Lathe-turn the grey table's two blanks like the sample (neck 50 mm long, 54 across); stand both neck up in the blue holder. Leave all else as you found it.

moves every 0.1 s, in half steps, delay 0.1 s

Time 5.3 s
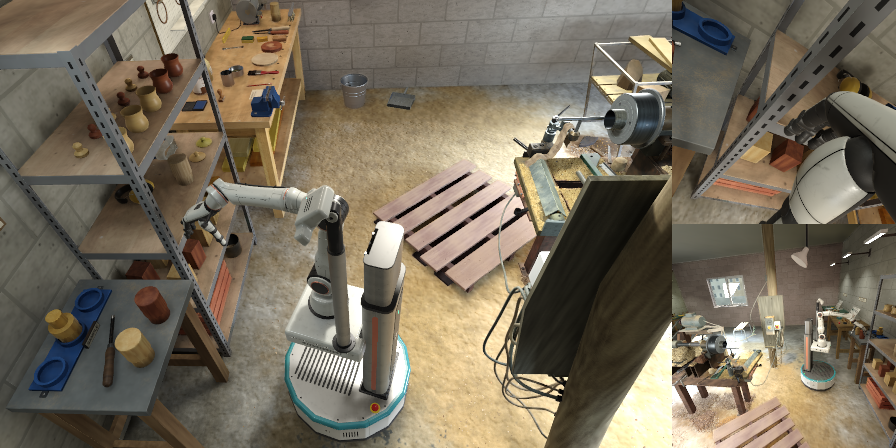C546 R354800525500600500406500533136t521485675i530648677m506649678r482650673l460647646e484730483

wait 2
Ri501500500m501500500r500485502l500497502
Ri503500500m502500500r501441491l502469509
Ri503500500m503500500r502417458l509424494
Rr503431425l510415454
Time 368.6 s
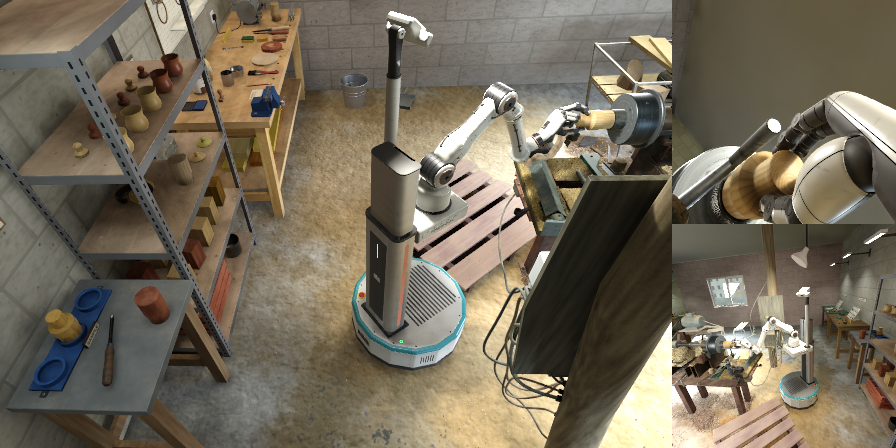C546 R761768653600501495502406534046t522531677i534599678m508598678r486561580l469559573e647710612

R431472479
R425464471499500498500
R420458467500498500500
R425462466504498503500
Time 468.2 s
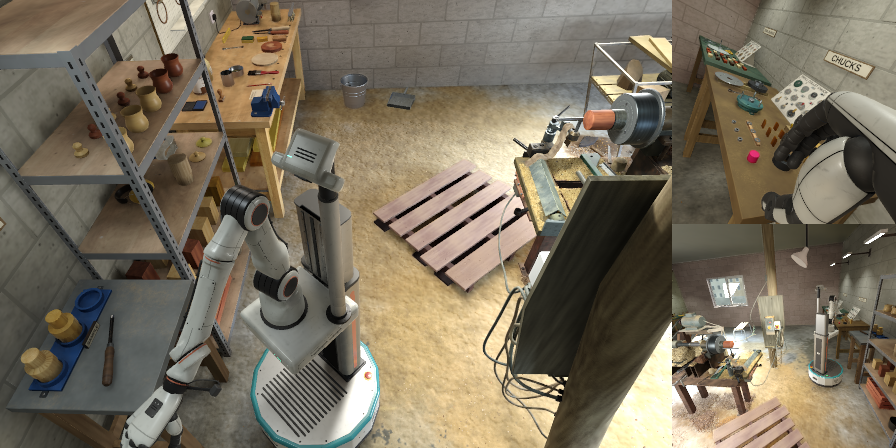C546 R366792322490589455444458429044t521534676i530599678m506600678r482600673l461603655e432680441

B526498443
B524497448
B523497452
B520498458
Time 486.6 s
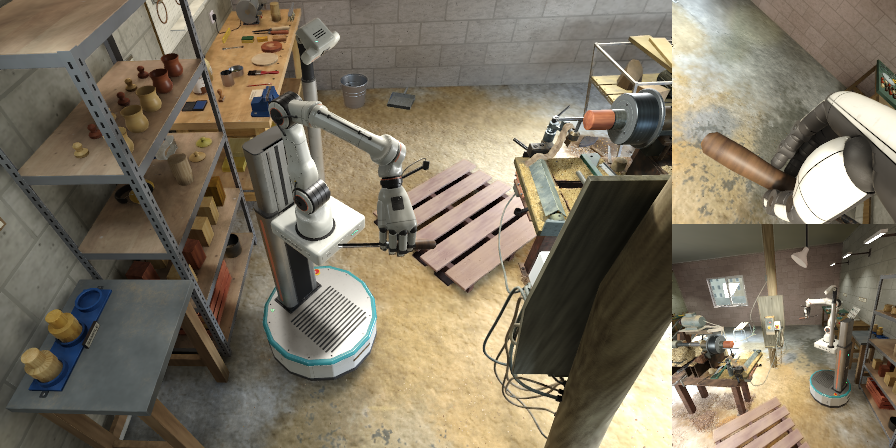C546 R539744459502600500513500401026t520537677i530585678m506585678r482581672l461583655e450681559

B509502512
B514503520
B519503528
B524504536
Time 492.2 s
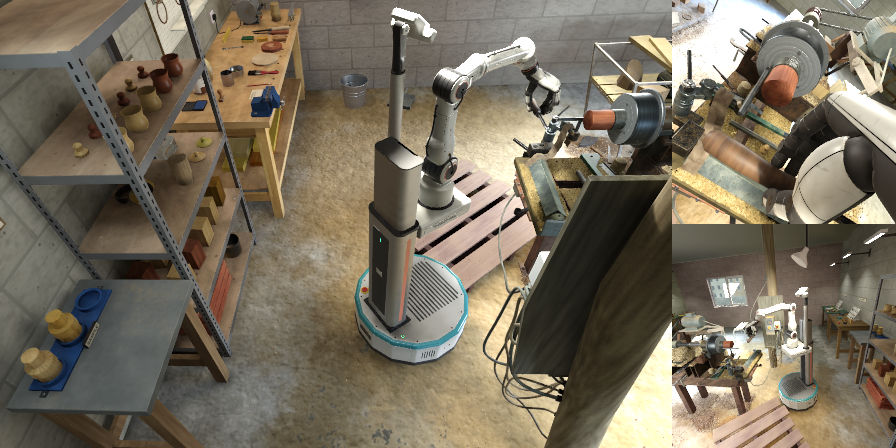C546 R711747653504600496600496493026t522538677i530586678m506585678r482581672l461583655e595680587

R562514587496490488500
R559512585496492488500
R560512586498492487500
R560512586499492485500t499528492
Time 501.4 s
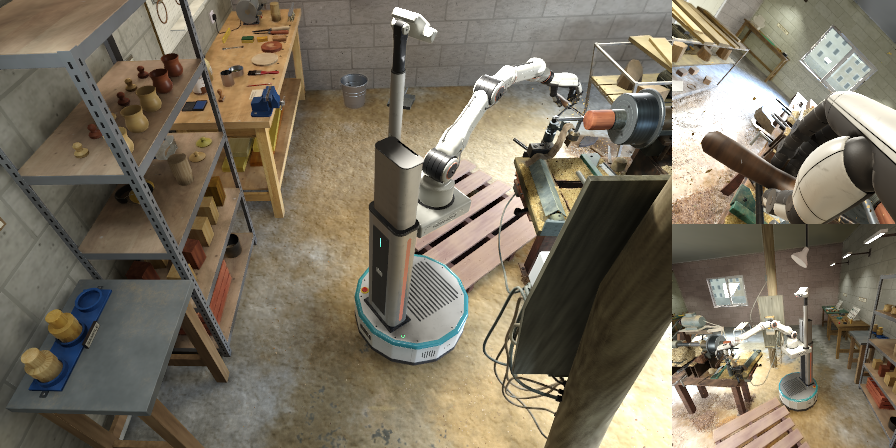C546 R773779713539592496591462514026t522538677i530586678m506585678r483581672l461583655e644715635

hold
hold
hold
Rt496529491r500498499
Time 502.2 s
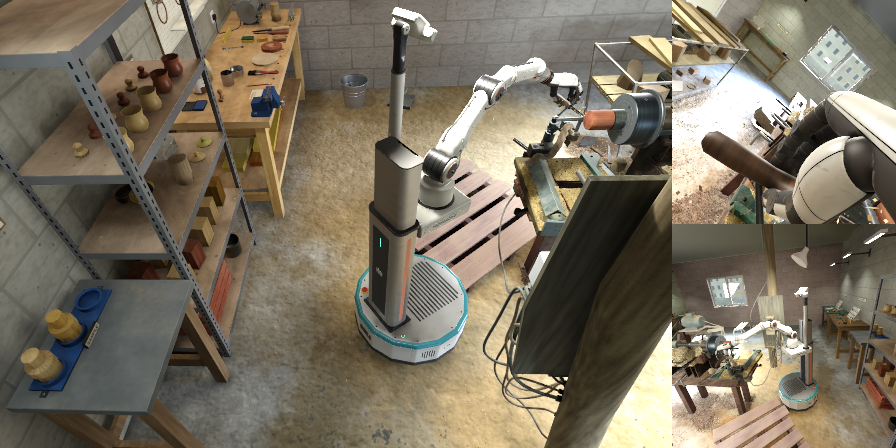C546 R773779713539592496591462514026t522538677i530586678m506585678r482581672l461583655e644715635

hold
hold
hold
hold
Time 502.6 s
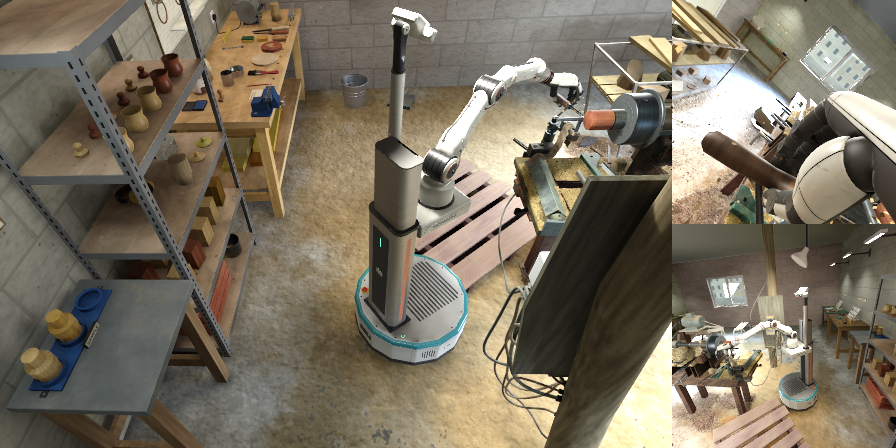C546 R773779713539592496591462514026t522538677i530586678m506585678r482581672l461583655e644715635

hold
hold
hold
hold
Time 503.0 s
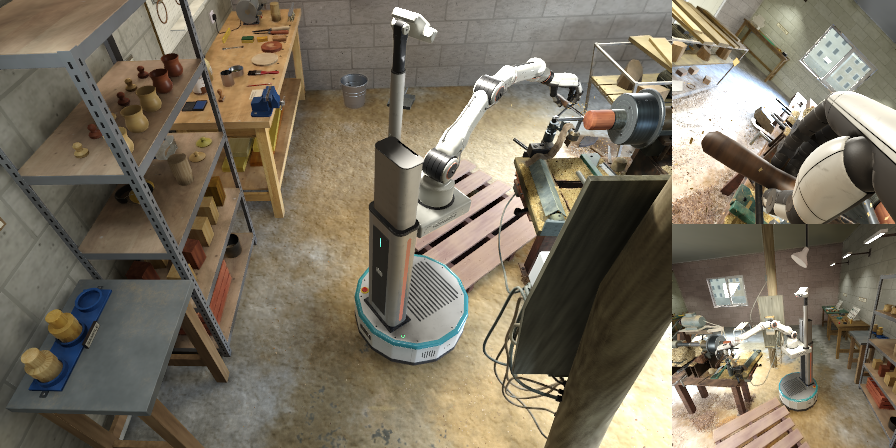C546 R773779713539592496591462513026t521538677i530586678m506585678r482581672l461583655e644715635

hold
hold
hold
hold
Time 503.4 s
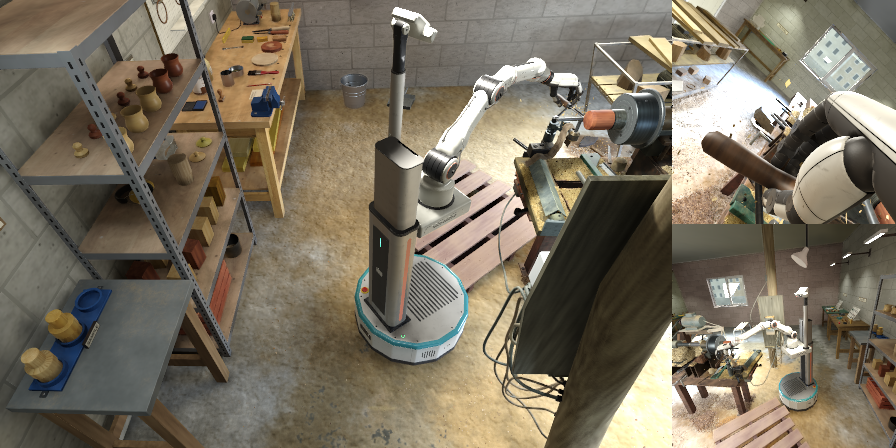C546 R773779713539592496591462513026t521538677i530586678m506585678r482581672l461583655e644715635

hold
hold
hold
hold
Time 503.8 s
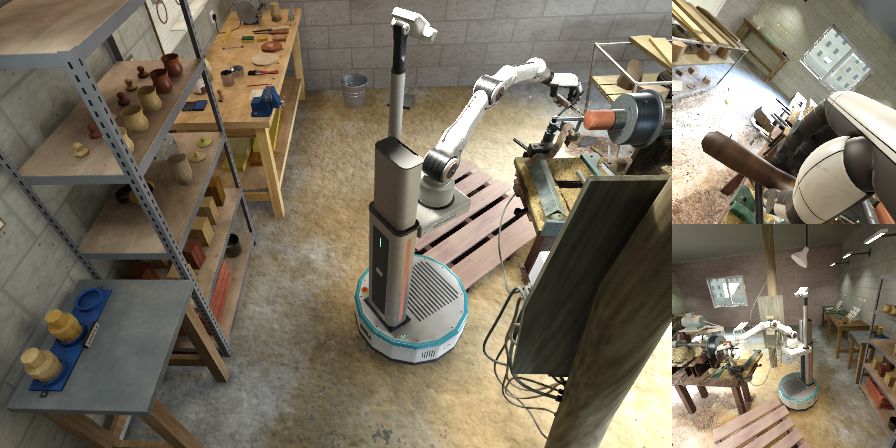C546 R773779713539592496591462513026t521538677i530586678m506585678r482581672l461583655e644715635

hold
R502496486
hold
hold
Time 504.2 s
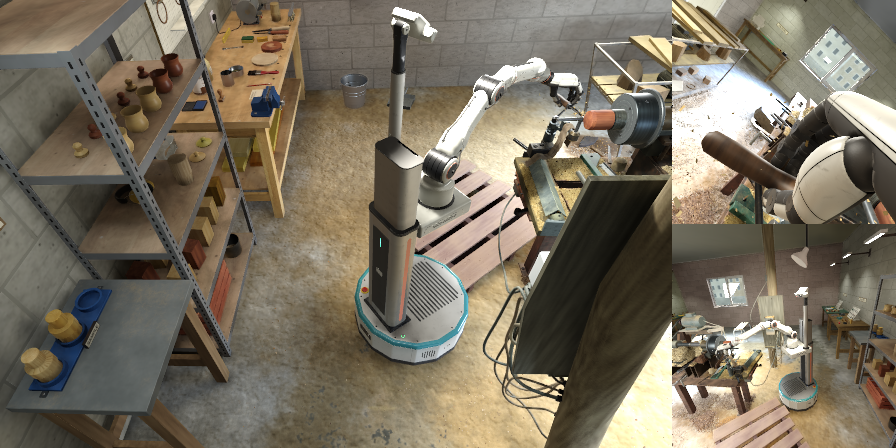C546 R773779713539592496591462514026t522538677i530586678m506585678r482581672l461583655e644715635

hold
hold
hold
hold
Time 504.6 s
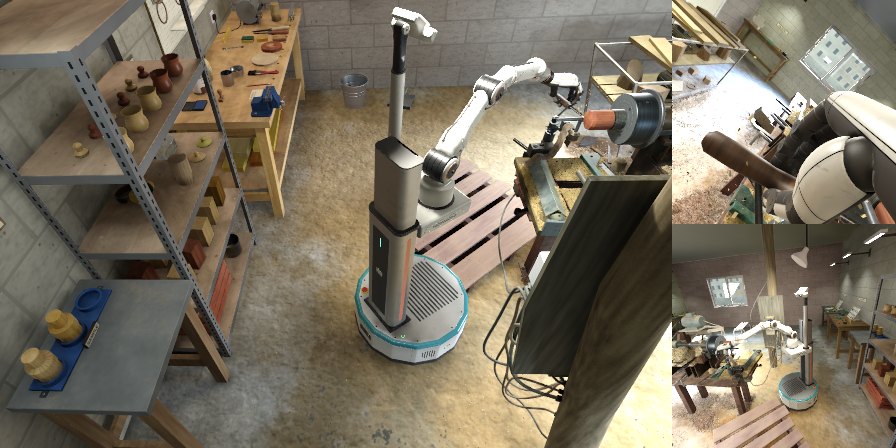C546 R773779713539592496591462513026t522538677i530586678m506585678r482581672l461583655e644715634

hold
hold
hold
hold
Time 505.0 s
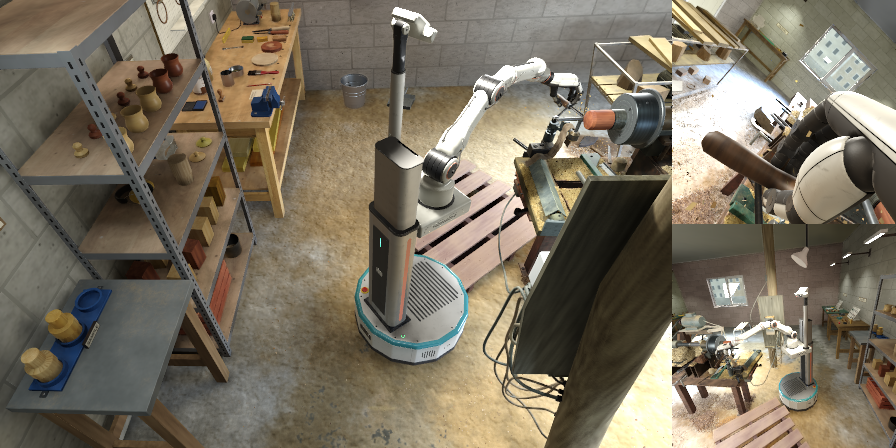C546 R773779713539592496591462513026t522538677i530586678m506585678r482581672l461583655e644715634

hold
hold
hold
hold
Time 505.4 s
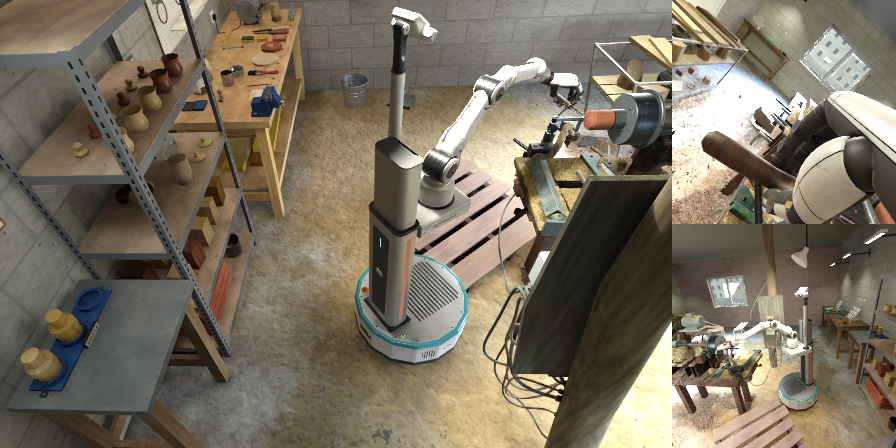C546 R773779713539592496591462513026t522538677i530586678m506585678r482581672l461583655e644715634

hold
hold
hold
hold
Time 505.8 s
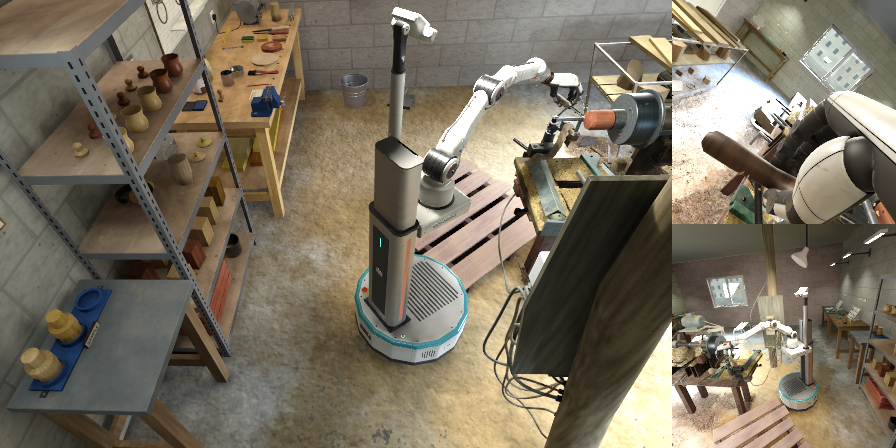C546 R773779713539592496591462513026t522538677i530586678m506585678r482581672l461583655e644715634

hold
Rt495528491m501488494
hold
hold
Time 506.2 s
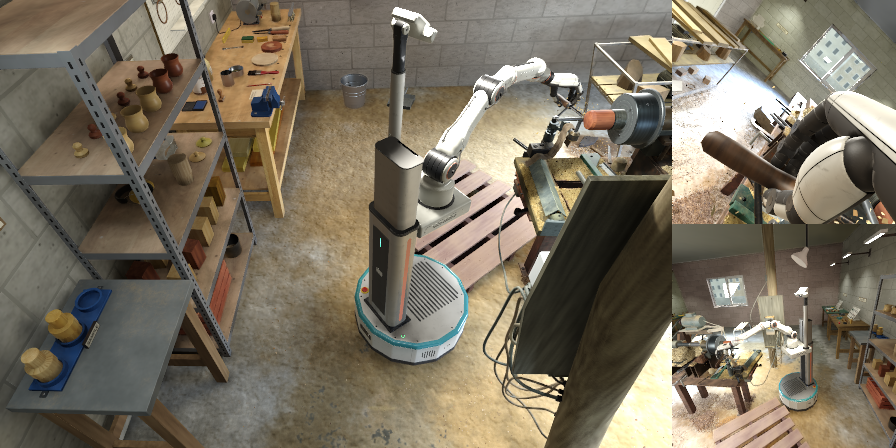C546 R773779713539592496591462513026t522538677i530586678m506585678r482581672l461583655e644715634

hold
hold
hold
hold
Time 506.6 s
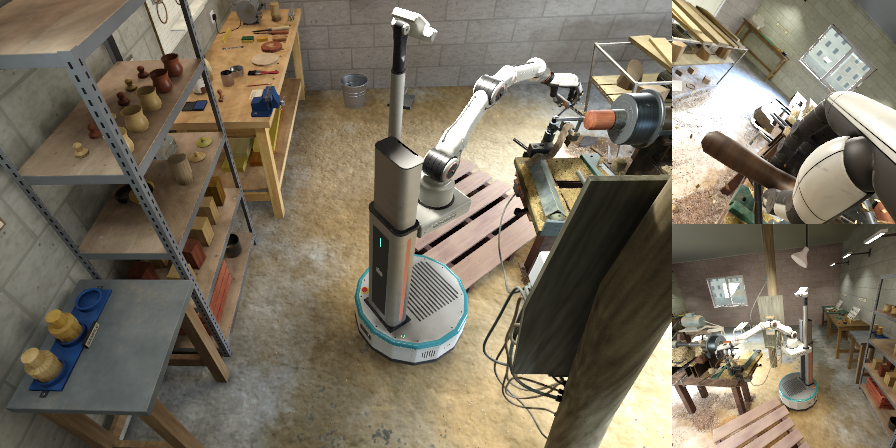C546 R773779713539592496591462513026t521538677i530586678m507585678r482581672l461583655e644715634

hold
hold
hold
R500496487
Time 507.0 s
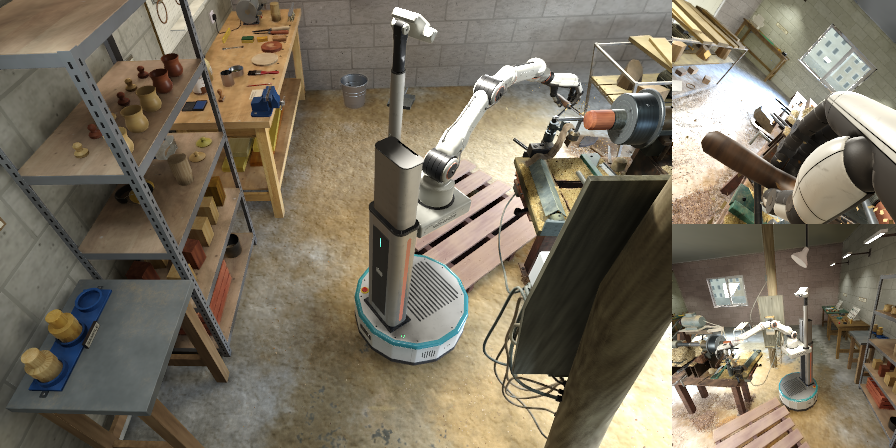C546 R773779713539592496591462513026t521538677i530586678m506585678r482581672l461583655e644715634

R500496487498502501500
hold
hold
hold
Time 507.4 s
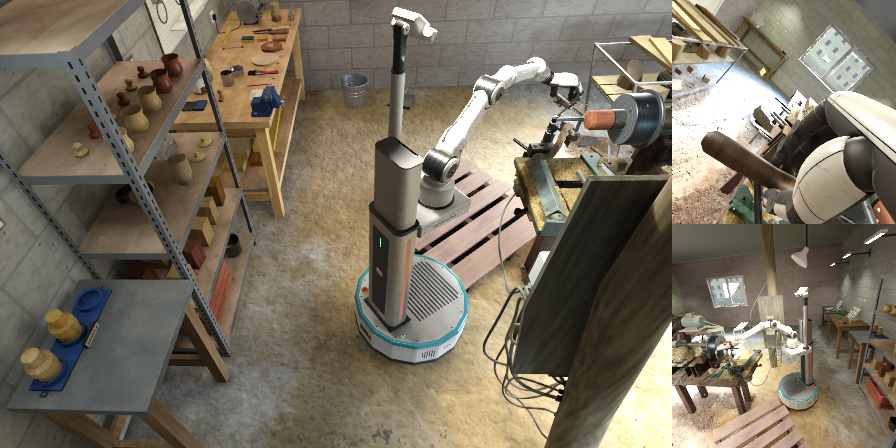C546 R773779713539592495592462513026t521538677i530586678m507585678r482582672l461583655e644715635

hold
hold
hold
hold
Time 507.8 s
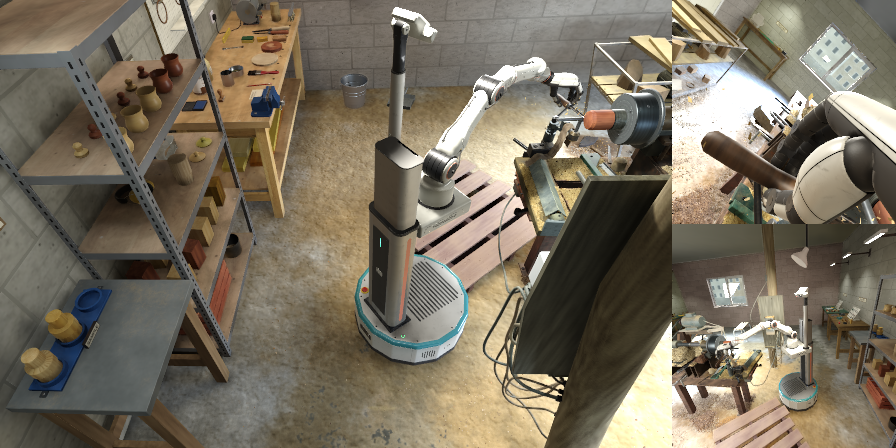C546 R773779712539592495592462513026t521538677i530586678m507585678r482582672l461583655e644715635

hold
hold
R502498486
hold
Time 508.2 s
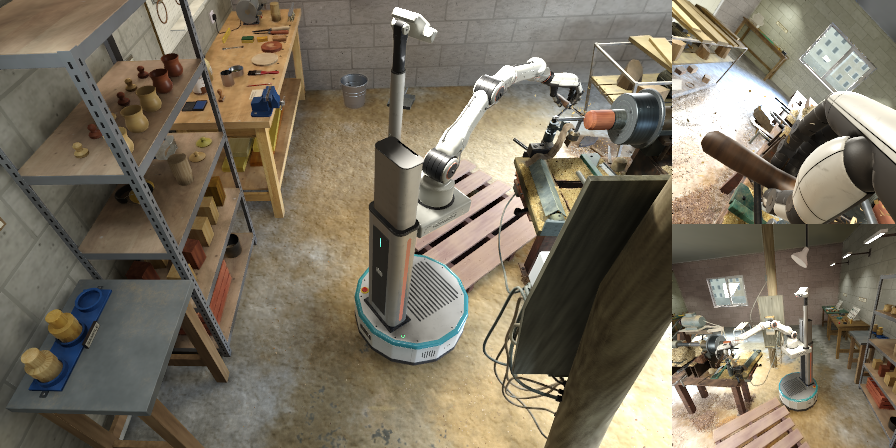C546 R773779712539592495592462513026t522538677i530586678m507585678r482582672l461583655e644715635

hold
hold
hold
hold
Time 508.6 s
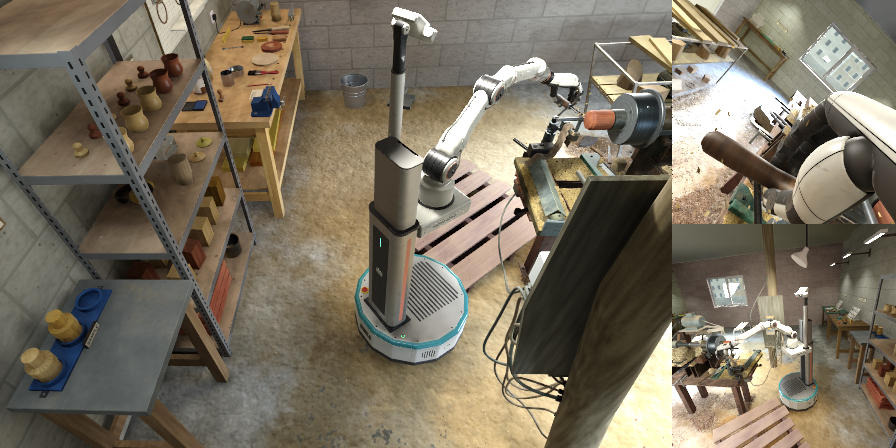C546 R773779712539592495592462513026t522538677i530586678m507585678r482582672l461583655e644715635

hold
hold
hold
hold
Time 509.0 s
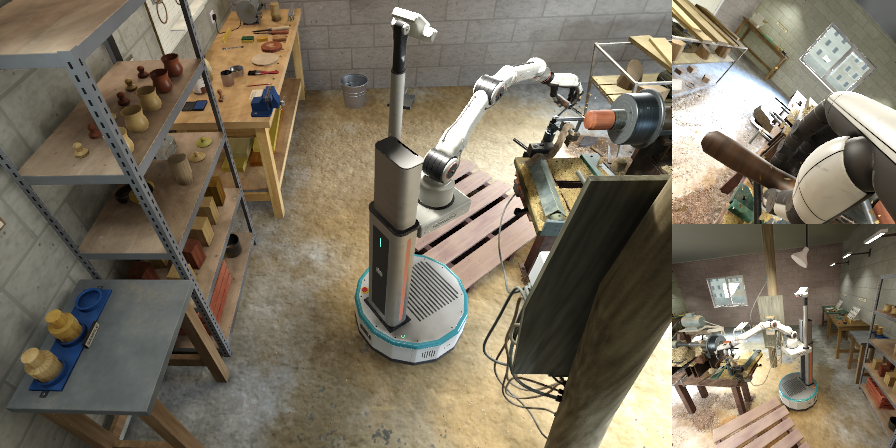C546 R773779712539592495592462513026t522538677i530586678m507585678r482582672l461583655e644715635

hold
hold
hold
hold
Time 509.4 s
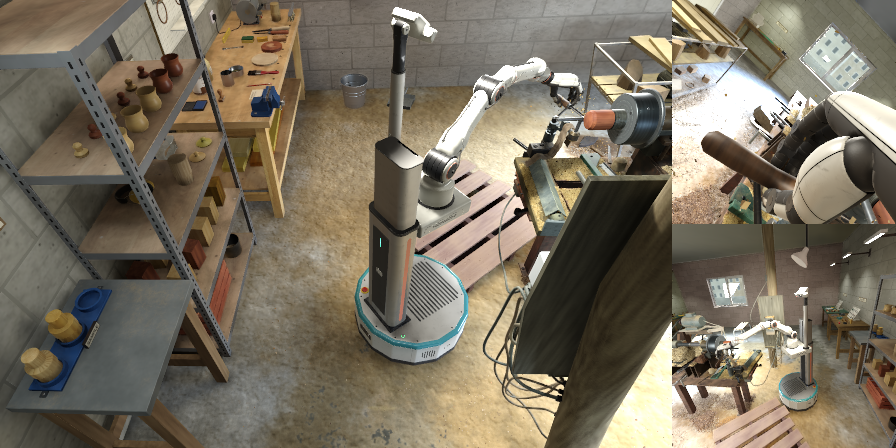C546 R773779712539592495592462513026t521538677i530586678m507585678r482582672l461583655e644715635

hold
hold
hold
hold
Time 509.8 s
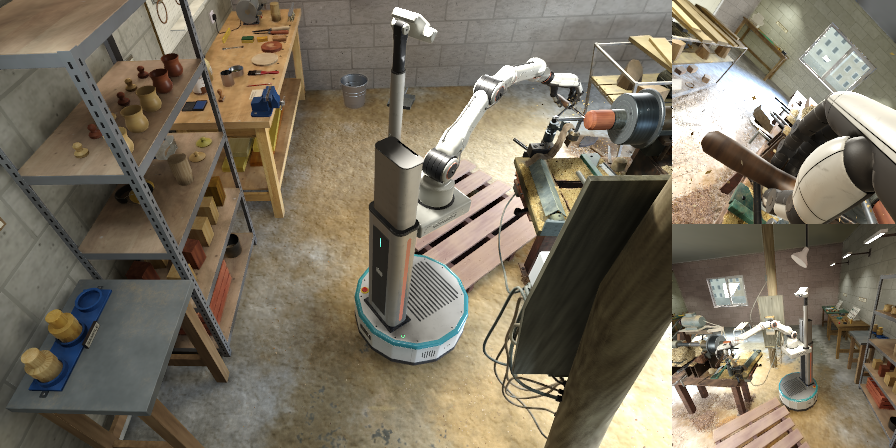C546 R773779712539592495592462513026t521538677i530586678m507585678r482582672l461583655e644715634

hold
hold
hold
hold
